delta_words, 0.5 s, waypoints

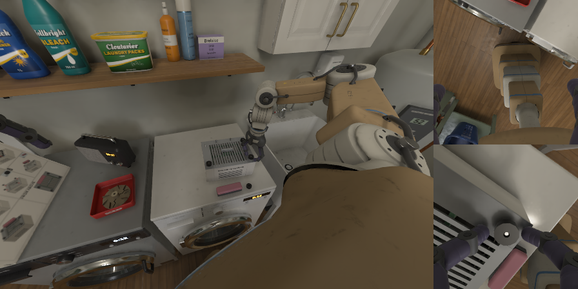R 163 519 454, 0 100 0, 69 0 -72, 34, tips 0 -26 146, 0 24 146. L -340 160 119, 0 100 0, 71 0 71, 126, tips 0 75 146, 0 -74 147. Base. Head -45 44. Camera 646, 0 70 72, 100 0 0

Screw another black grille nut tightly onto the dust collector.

R right 1 ccw 68 close 1t500500500i500499500 L right 0 tipaway 0 B500500500
